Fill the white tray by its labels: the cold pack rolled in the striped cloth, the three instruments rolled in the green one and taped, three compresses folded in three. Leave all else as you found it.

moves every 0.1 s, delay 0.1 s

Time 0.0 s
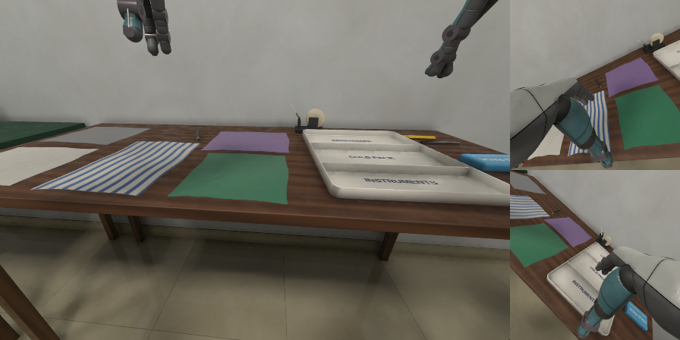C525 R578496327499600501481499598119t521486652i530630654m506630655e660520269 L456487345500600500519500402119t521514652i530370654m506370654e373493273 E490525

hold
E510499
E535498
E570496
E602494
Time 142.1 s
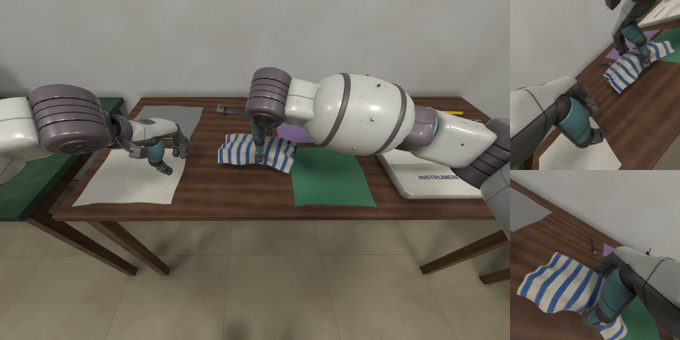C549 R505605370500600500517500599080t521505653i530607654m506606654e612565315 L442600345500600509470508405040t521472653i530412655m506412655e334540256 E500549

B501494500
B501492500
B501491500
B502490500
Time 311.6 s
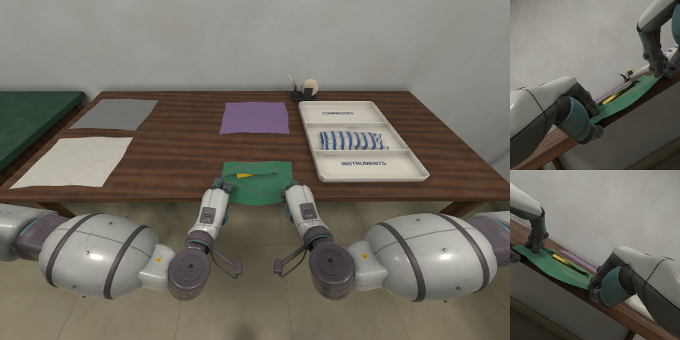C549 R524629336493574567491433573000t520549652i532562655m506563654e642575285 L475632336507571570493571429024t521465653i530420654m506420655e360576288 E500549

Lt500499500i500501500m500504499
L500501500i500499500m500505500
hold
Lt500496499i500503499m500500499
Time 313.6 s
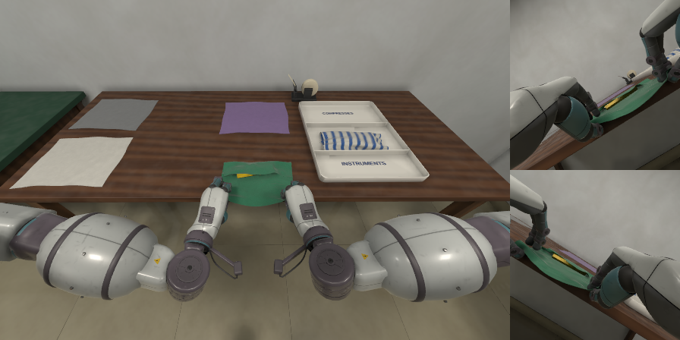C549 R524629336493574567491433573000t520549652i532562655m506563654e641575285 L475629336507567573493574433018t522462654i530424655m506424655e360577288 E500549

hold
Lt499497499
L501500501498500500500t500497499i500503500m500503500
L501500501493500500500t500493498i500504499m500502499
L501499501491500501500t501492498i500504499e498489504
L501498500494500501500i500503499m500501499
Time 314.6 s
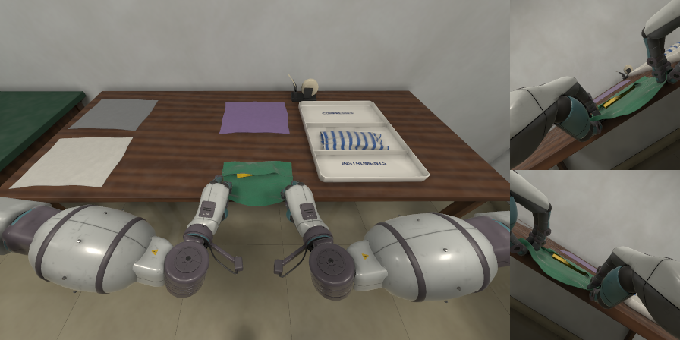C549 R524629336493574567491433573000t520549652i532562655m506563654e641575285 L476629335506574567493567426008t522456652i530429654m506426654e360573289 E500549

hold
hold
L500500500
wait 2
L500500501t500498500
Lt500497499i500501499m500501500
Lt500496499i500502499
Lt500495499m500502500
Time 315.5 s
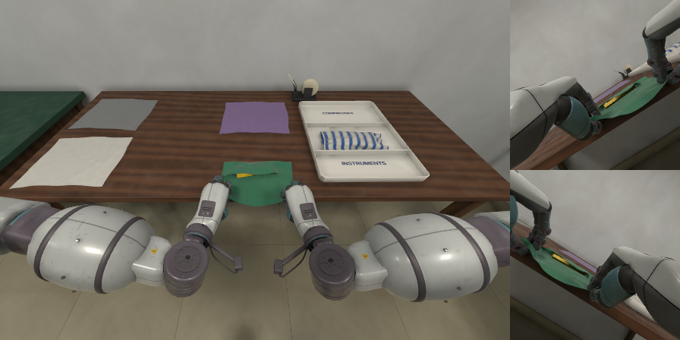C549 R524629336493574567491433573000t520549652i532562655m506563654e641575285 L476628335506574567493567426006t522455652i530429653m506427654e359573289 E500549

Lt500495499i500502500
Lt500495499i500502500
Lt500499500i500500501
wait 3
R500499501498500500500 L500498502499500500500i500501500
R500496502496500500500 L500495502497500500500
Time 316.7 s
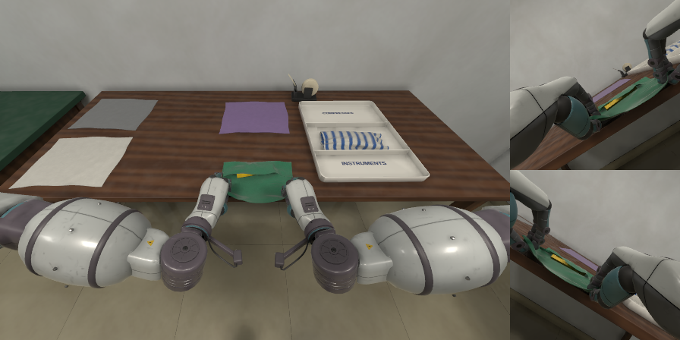C549 R524626337493579561491438578000t520549652i532562655m506562654e643571286 L475625336506579561493562422001t522452652i530431654m506429654e358570289 E500549

R500485509489499497500 L500485508489501502500t500496499i500502499m500501500e496474505
R500484511489499497500 L500484510489501503500t500496499
R500485512489498496500 L500485511488502504500t500496499i500503499m500501500
R500486513488498496500 L500486513488502504500t500495499i500504499
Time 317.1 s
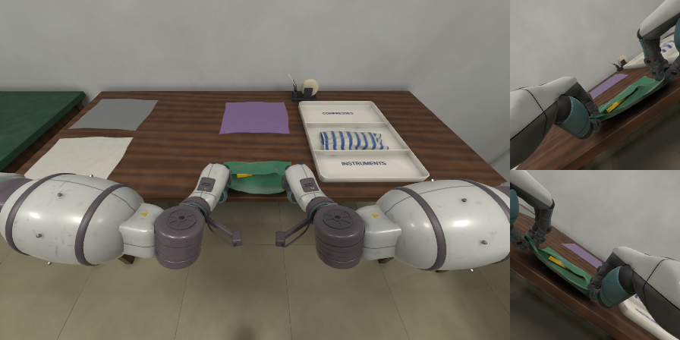C549 R524620341496587549488451586000t520550652i532562655m506562654e643562288 L475620339504587549490550414000t522450651i530431654m506430654e357560291 E500549

R500487513488498496500e498473508 L500487514488501503500t500494498i500505498m500502499
R500489513488499497500e496474509 L501489514488501503500t501493498
R499490515488499498500 L501489515488501502500t501492498i499507498m500502499
R500491516488500499500 L500490515488501501500e502477504
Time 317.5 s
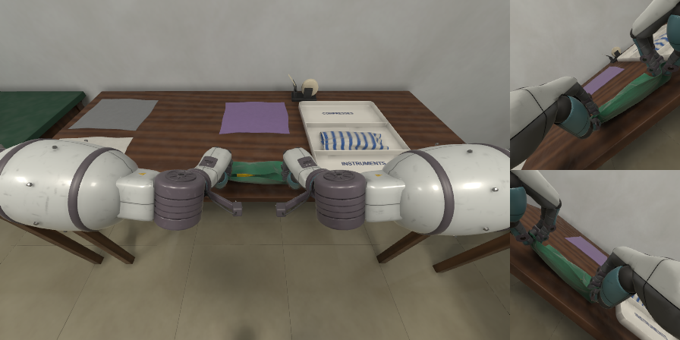C549 R525615345500594534484466593000t520550652i532562655m506562654e643551291 L475615344500594534486534407000t522449651i530431654m506431653e357550293 E500549

R500491516488500500500 L500490516488500500500t501491497i499508497m500502500
R500491516488500500500 L500492516488500499500t501489496i500510497m500502500
R500494517488500500500 L500494517487500499500t502488495i500510496m500502499
R500495518488500500500 L500495517488500500500t502487495i500511496m500502499
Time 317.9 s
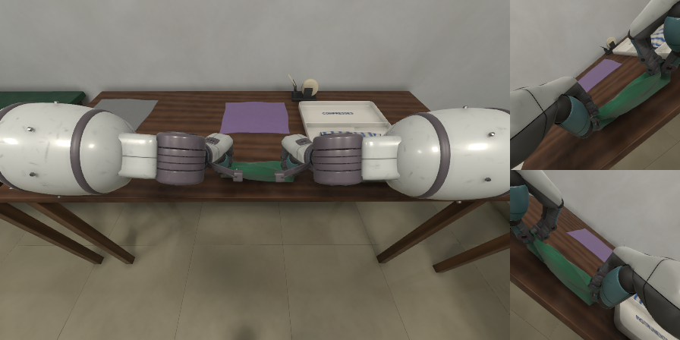C549 R524612351500599517483483597000t520550652i532562655m506562654e641544294 L475612349500599517485517403000t522449652i530431654m506433653e358543295 E500549

R500498518487500500500 L500497517488500500500t502486495i499512496m500502499
R500498518488500500500i497484493e492488509 L500498518488500500500e508488508
R500500518488500500500m501493497e491489510 L499499519488500500500t502485494i499513495m500503499e508489508
R500500518488500500500e490491510 L500500518488500500500t503483494i499514495e508492509
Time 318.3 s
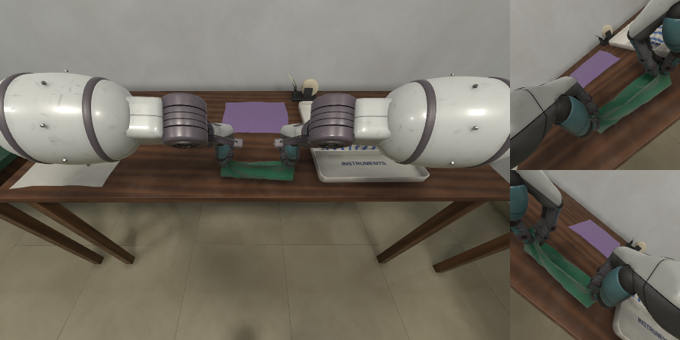C549 R524611357500600501483499599000t520550652i532562655m506562654e638540297 L475611355500600502485502401000t521448651i530431654m506434652e361538297 E500549

R500502519488501500500 L500502518488500499500t503482493i499514494m500504499e510495509
R501501520488501500500 L500502519488500499500i500515494
R500503519488500500500 L500503518488500500500t503482493
R500503518488500500500 L500503518488500500500
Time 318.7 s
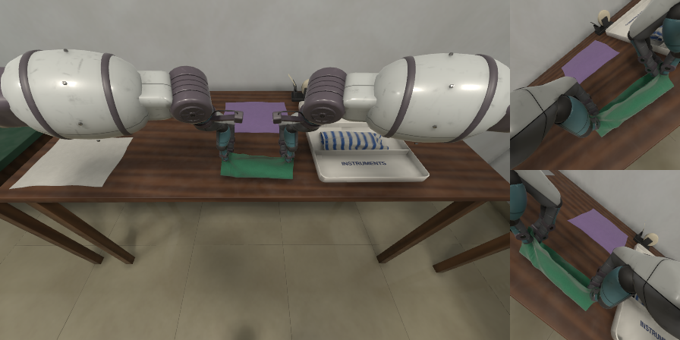C549 R524611364500598482484518597000t520550652i531562655m506562654e634537302 L475611363500598482485482403000t521448651i530431654m506435652e365535301 E500549

R500505518489500500500 L500505518488500500500t503482493i498515494
R500507519489500500500 L500506518489500500500m500504498
R500509518489500500500 L500509518489500500500
R500510518489500500500e481503515 L500510518489500500500
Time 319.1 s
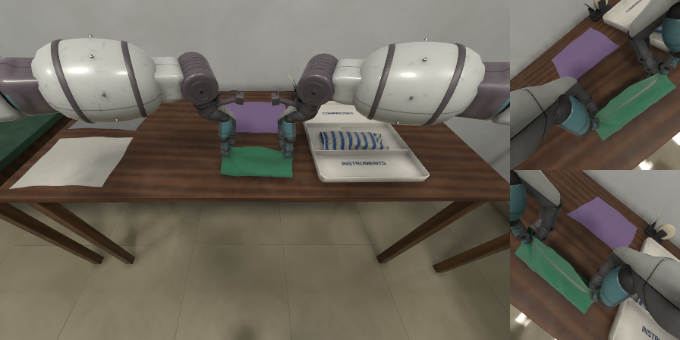C549 R524613371500594465483534592000t520550652i531562655m506562654e627538307 L475613369500594465485466407000t520447651i530432654m506435653e371536306 E500549

R500511517489500500500 L500511517489500500500e518504513
R500511517490500500500 L500511516490500500500
R500511515491500500500 L500511515491500500500
R500511513492500500500 L500511513491500500500
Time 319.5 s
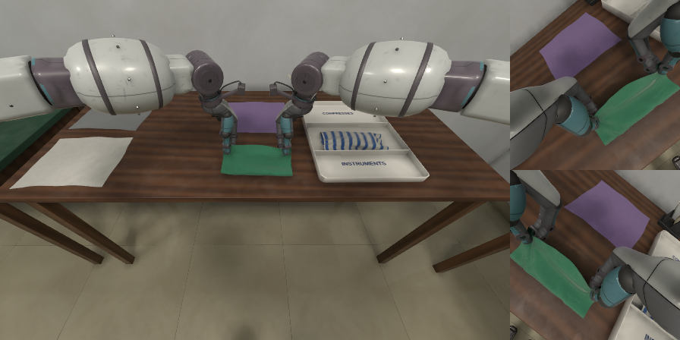C549 R524617377500587450483549586000t520550652i531562655m506562654e620540313 L475617376500587451485451414000t520447651i530432654m506435652e378538312 E500549

R500509510493500500500 L501508510493500500500
R500507507495500499500i497483493 L500506507495500500500
L500503503
Rt505519493
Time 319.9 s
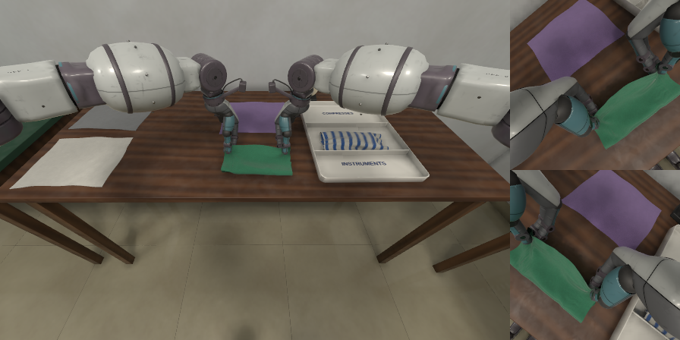C549 R524621381501581441483558580000t519550652i530563655m506562654e614543316 L475621380501581441485442420000t520447651i530432655m505435653e384542315 E500549

Ri503480492m500493496
R501500500500500500500t505522492 L500500500
hold
hold
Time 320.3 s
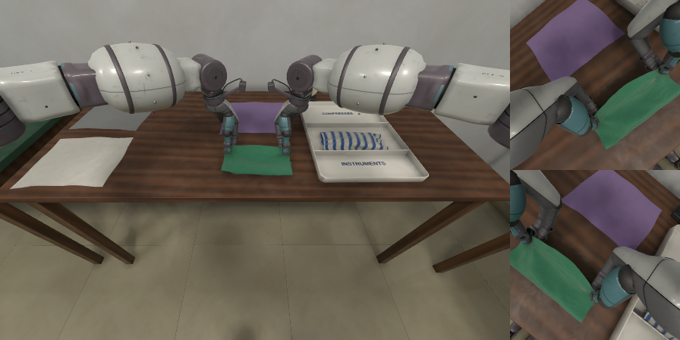C549 R524621382501581441484558580000t519547653i525562654m506561654e613543317 L475621380501581441485442420000t520446651i530432655m505435653e384542316 E500549

hold
hold
hold
hold
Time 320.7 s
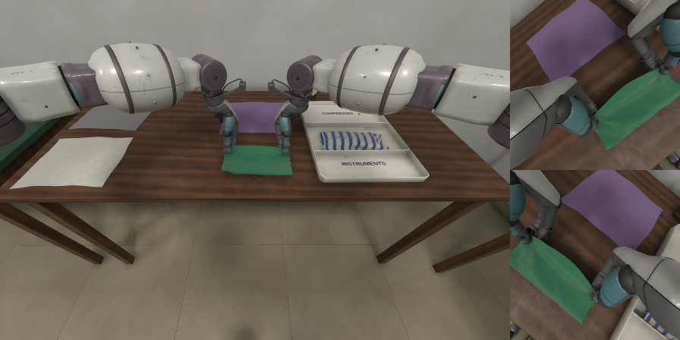C549 R524621382501581441484558580000t519547653i526562654m505560654e613543317 L475621380501581441485442420000t520447651i530432655m505435653e384542316 E500549

R500501501
R500502503 L500501501
R500503505499500500500 L500503502499500500500
R500503506498500500500 L500504502498500500500
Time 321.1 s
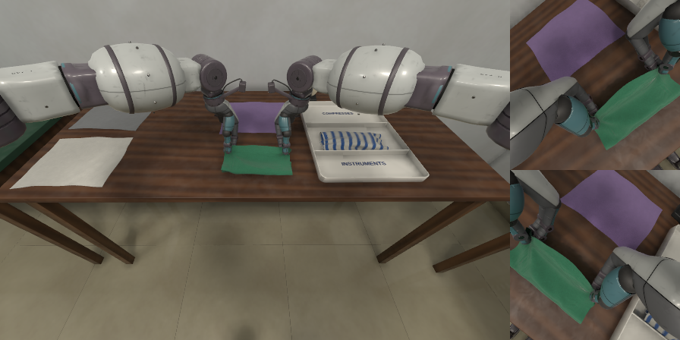C549 R524621382501581441484558580000t519547653i526562654m505560654e613543317 L475621380501581441485442420000t520447651i530432655m505435653e384542316 E500549

R500505507 L500505503498500500500
R500506506499500500500 L500506503498500500500
R500507505498500500500 L500506503
R500506505498500500500 L500506503498500500500
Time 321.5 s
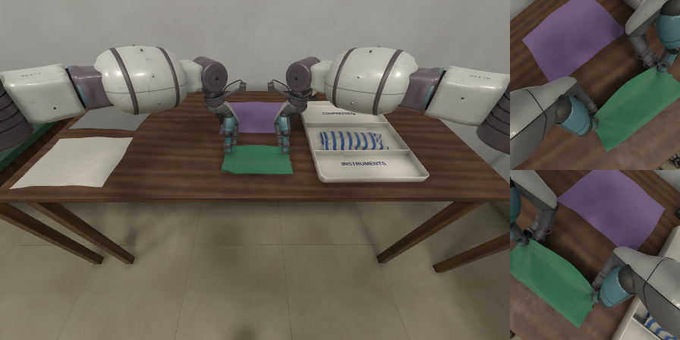C549 R524623385501579439484560578000t519547653i526562654m505560654e610545318 L475623381501579439485440422000t520446651i530432655m505435653e386544317 E500549

R499506504498500500500 L500507503498500500500
R500506504498500500500 L500507503497500500500
R500506502498500500500 L500506503
R500504502
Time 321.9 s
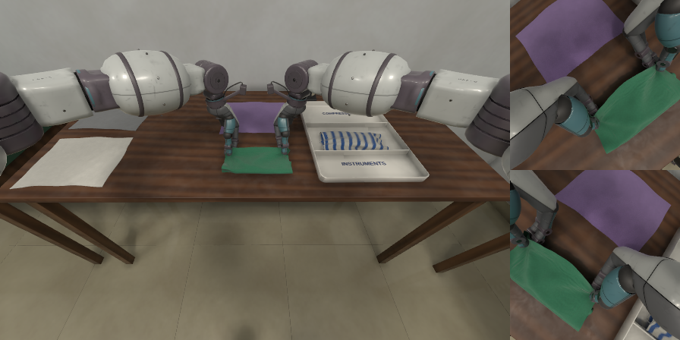C549 R524626386501577437484562576000t519547653i526562654m505560654e608546320 L475626382501577437485437424000t520446651i530432655m505435653e388546318 E500549

L500502500
hold
L500500500
hold
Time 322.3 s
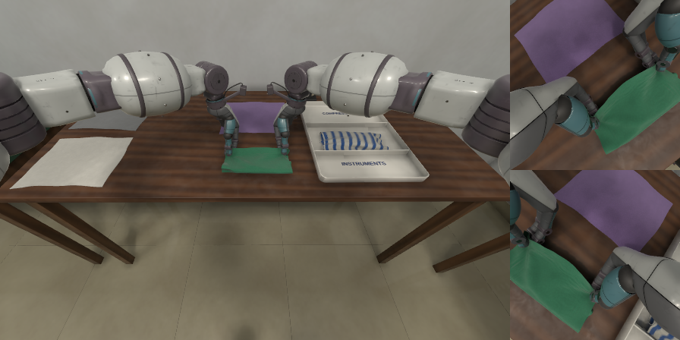C549 R524626387501577436484563576000t519547653i526562654m505560654e607547320 L475627383501577436485437424000t520446651i530432655m505435653e389546318 E500549

hold
hold
hold
R501499498t505521493i503485494m501496498 L500499498t504485495i500514495m501503499
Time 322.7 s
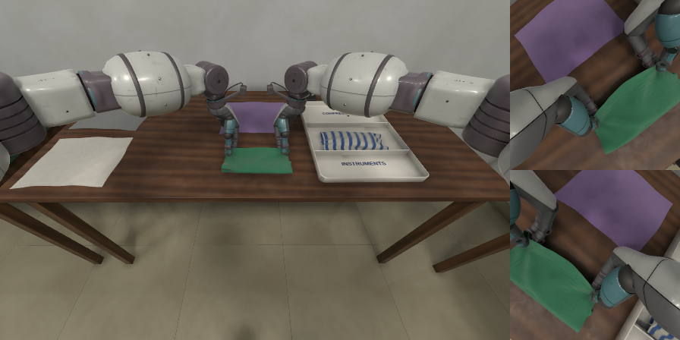C549 R524627386501577436484563576000t519547653i526562654m505560654e607547320 L475626383501577436485437424000t520446651i530432655m505435653e389546318 E500549

R501497497t504513496i503493497m501500499 L499497497t502495498i500507497m501499500e497495499
R501497497t503502500i502505500m500508501e503495499 L499496497t501507501i500498499m500493501
R500497497t501502500i502507501m500506501 L500497497t501507502i499499500m500496502
R500497498t501497501i502508500m500509501 L500498498499500500500t501512502i499495500m500493501
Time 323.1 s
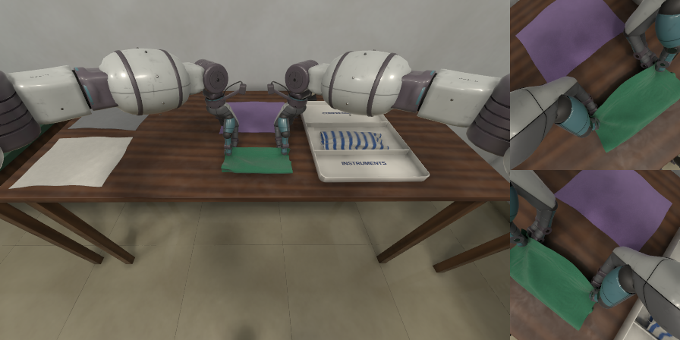C549 R524625385501577436484563576000t520548653i529564655m506563654e608546320 L475625382501577436485437424000t520447651i530431654m506433653e388544318 E500549

R500498498499500500500t501498500i502504499m500504500 L499499498t501507501i500496501m500497501
R501498499t501495500i500504499m500505500 L499499499t500507500i500494500m500494500
R501498499t500498500i499500500m500501500 L499498498t500501500i500499500m500499500
R501498498t500496500i499503500m500504500 Lt500503500i500496500m500496500
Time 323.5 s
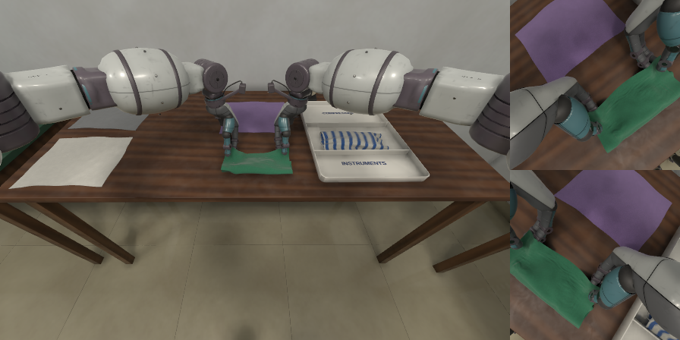C549 R525624385501577436484564575006t521545653i530572654m506571654e608545320 L474624381501577436485437424013t521459653i530426655m506425655e387544318 E500549

R500498498i500502500m500502500 L500498498t500501500i500498500m500499500
R500499500t500494500i500505500m500505500 L500499500t500505500i500495500m500495500
R500500503t500492500i500508500m500507500 L500499503t500505500i500495500m500495500
R500500506t500493500m500507500 L500500507
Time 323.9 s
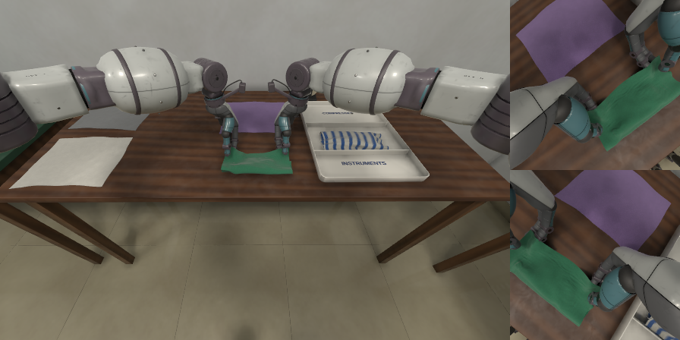C549 R525624384501577436484564575014t521541653i530575654m506575654e609545319 L474624381501577436485437424019t521462653i530422654m506422654e387544318 E500549

R500500509 L500500509
R500499511 L500499510t500501500
R500498512m500502500 L500498511
R500496512 L500495512
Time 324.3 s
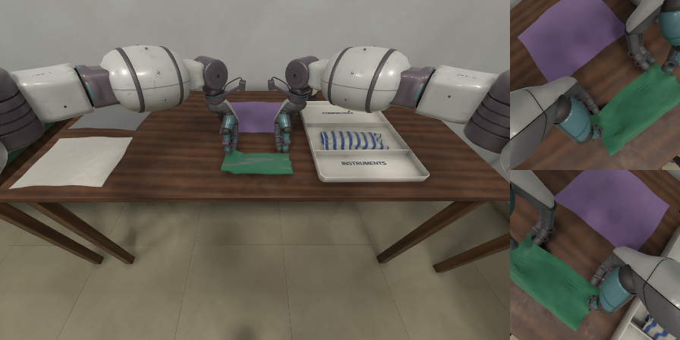C549 R525623388501576435484564575025t521535653i530581654m506580654e606545321 L474623384501576436485436424025t521465653i530419655m506419655e389544319 E500549

R500493512 L500492512
R500488511 L500489511
R500485509 L500486509e506491503
R500484506 L500484506e504489502
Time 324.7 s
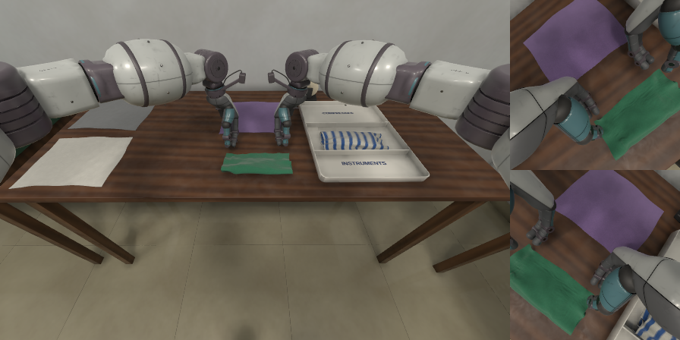C549 R525620393501576435484564575026t521535653i530581654m506582654e603545322 L474620389501576436485436424026t521465653i530419655m506419655e392544320 E500549

R500484504 L500483504
R500490502 L500490502
hold
hold
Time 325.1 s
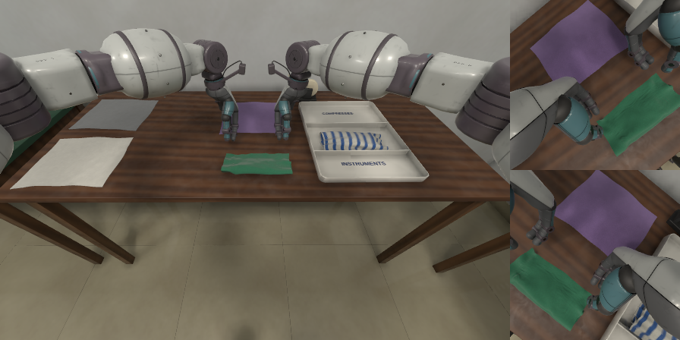C549 R525615394501577436484564575026t521535653i530581654m506582654e602542323 L474615391501577436485437424026t521465653i530419655m506419655e393541321 E500549

hold
R500498496502499500500 L500499496502500500500
R500496490504499501500m500499500 L500497491504501499500
R499495484506498502500e521493490 L500495486506503498500
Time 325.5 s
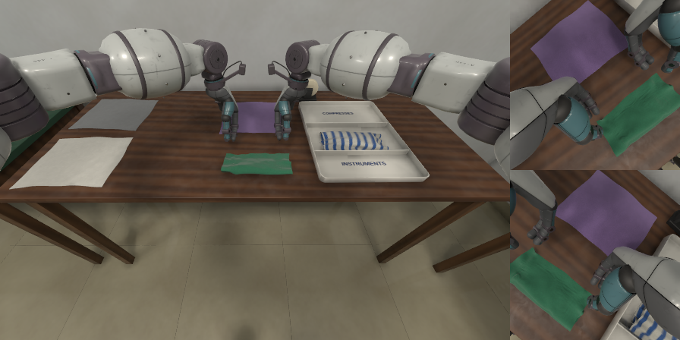C549 R525615394501577436483563576026t521535653i530581654m506582654e603542322 L474615390500577436485437424026t521465653i530419655m506419655e393540320 E500549

R498494479508497503500 L501494482507504498500
R497495476509496503500 L501495481509504498500e477494487
R496495476509495503500t500501500 L502494481510504497500e477493486
R495497477509495503500t501503500i500499500 L504497480510504496500t500499500i500501500m500501500e478496486
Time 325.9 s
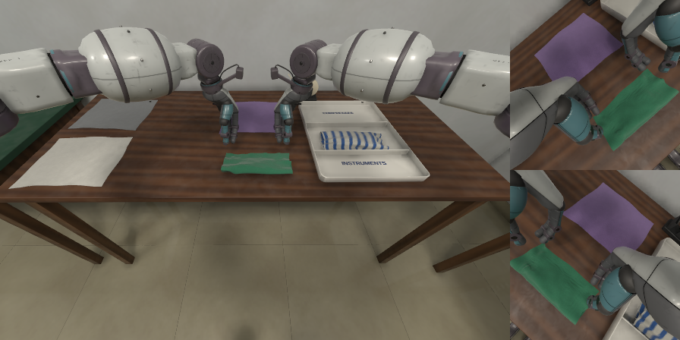C549 R524613385501585447477552582025t521535653i530581654m506581654e613539317 L475613383499584446479448418026t521465653i530419655m506419655e384539316 E500549

R494500478509495503500t500501500i500500501m500499500 L504500479509504497500
R494500480510495503500t500502500i500499500 L503501481510505497500t500497500i500502500
R494502481511495503500t501506499i500496499m500497500 L504502482511506497500t500499500i500501500m500501500
R493504482512494503500t500499500i500499500m500501500 L507505483511506498500t500497500i500502500
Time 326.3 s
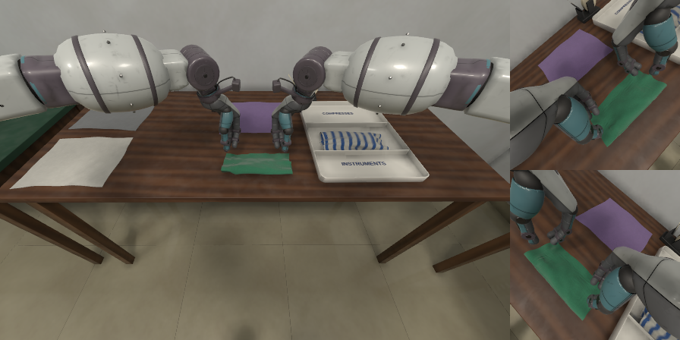C549 R521613377501591460469539587022t521537653i530580655m506580654e622539311 L476613376500592460471462412023t521463653i530420655m506420654e375538310 E500549

R491508482512494503500t500503500i500497500m500499500 L509508484512506498500t501494498i500504499m500503499
R491511484511494502500t499497501i500501501 L510511485511506498500t500499500i500501500m500501500
R491513487510495502500t500501500i500499500 L509512487510505498500m500501500
R492511491508496502500t500498500 L508510491508504498500t499503501
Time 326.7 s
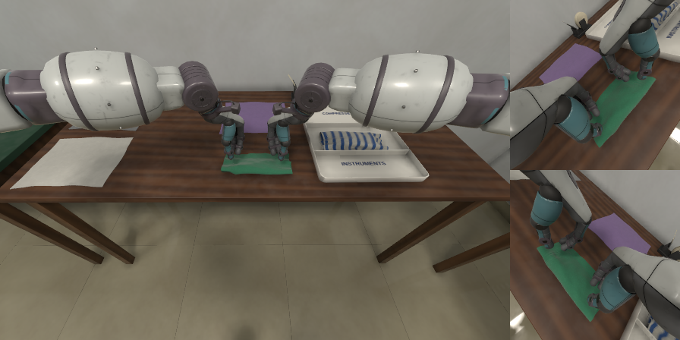C549 R518616371501597476461523589019t521539653i530578655m506579654e628541307 L480616370499597475462477410017t522460652i530423654m506422654e369540306 E500549

R494508493505497502500t500499500 L505509493506503499500e496502497
R497504496503498501500e502500499 L503504497503502499500t500501500e498500498
L501501499
hold
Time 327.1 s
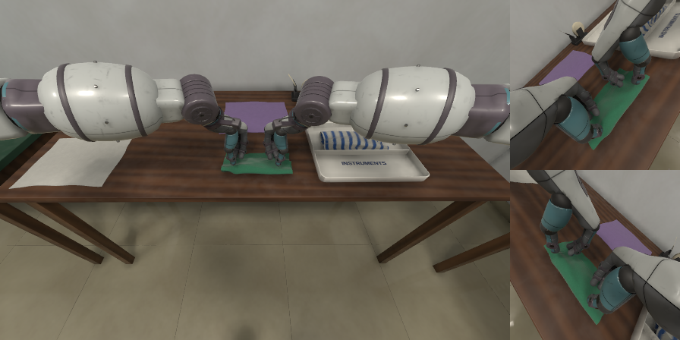C549 R516619369500598483457516589020t521538653i530578655m506579654e630543305 L482619368500598483459484410020t521462653i530422654m506422654e368541304 E500549

L500501500500500500500
hold
hold
R500501500 L500501500
R500503500 L500503500
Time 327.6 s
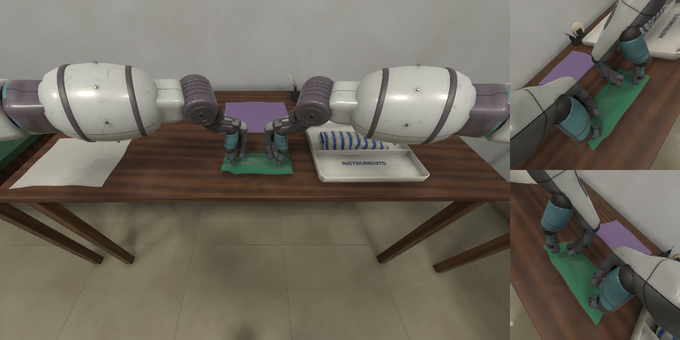C549 R516619369500599483457515589020t521538653i530578655m506579654e630543305 L482619368500598483458484410020t521462653i530422654m506422654e368542304 E500549

R500505500 L500505500
R500506500 L500506500
R500507500 L500507500
R500507500 L500507500
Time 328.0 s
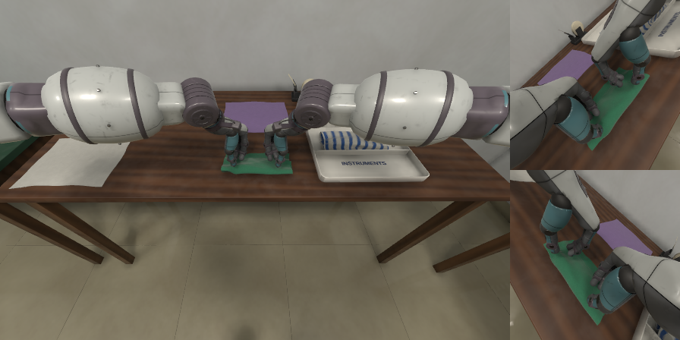C549 R516621369500599483457515589020t521538653i530578655m506579654e630544305 L482621368500598483458484410020t521462653i530422654m506422654e368543304 E500549

R500506500 L499506500
R500504500 L499504500
hold
hold
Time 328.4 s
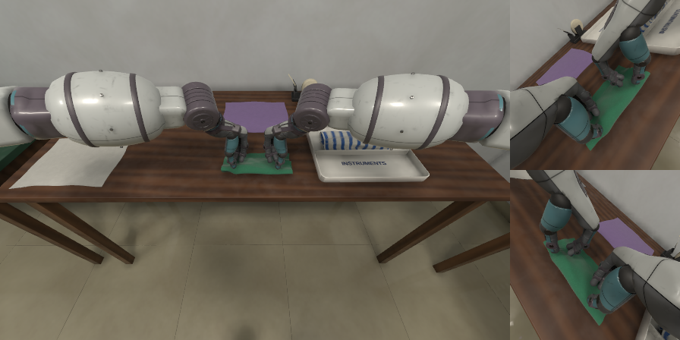C549 R516623369500599483457516589020t521538653i530578655m506579654e630545305 L482623368500598483458484410020t521462653i530422654m506422654e368544304 E500549

hold
R500501500 L500501500
R500502499 L500503499
R500503499 L500504499
R500503499 L500503499
L501501499
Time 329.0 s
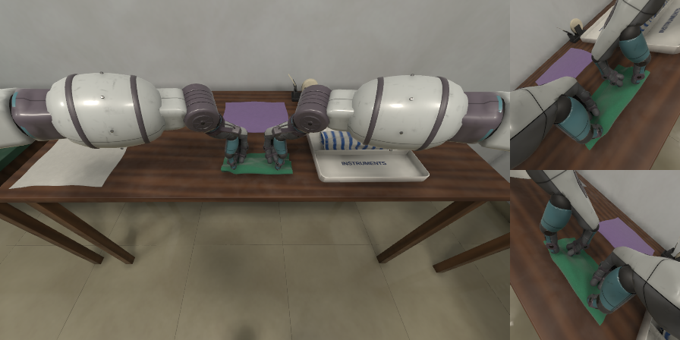C549 R516624369500599483457515589020t521538653i530578655m506579654e630546305 L482624368500598483458484410020t521462653i530422654m506422654e368545304 E500549

R500501499
Ri500501500
hold
hold
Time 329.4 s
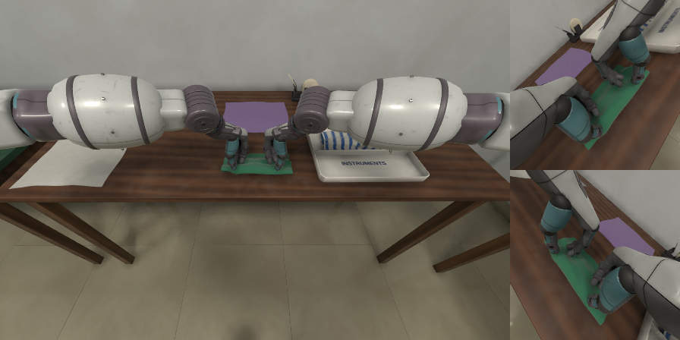C549 R516624369500599483457515589020t521538653i530578654m506579654e630546305 L482624367500598483458484410020t521462653i530422654m506422654e368545304 E500549

hold
R500500498 L500500498
R500499496 L500499496
R500499495 L499498495
R500498494 L499497494
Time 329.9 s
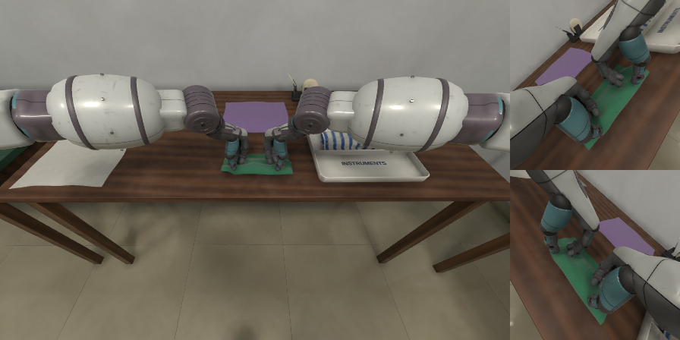C549 R516624368500599483457515589020t521538653i530578654m506579654e630546305 L482624367500598483458484410020t521462653i530422654m506422654e368545304 E500549

R500498494 L500498494
R500497493 L500498493
R500498492 L500498492e499495499
R500498492 L500498492
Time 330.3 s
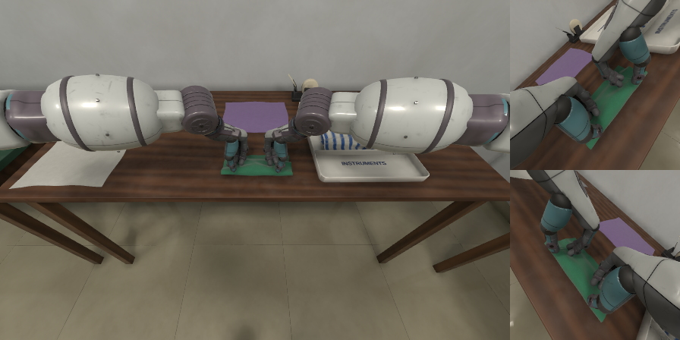C549 R516623365500599483457515589021t521538653i530579654m506579654e631546304 L482623364500598483459484410020t521462653i530422654m506422654e367545303 E500549

R500499492 L500499492
R500499492 L500500491
R500500491 L500500491
R500500491e502497498 L500500492
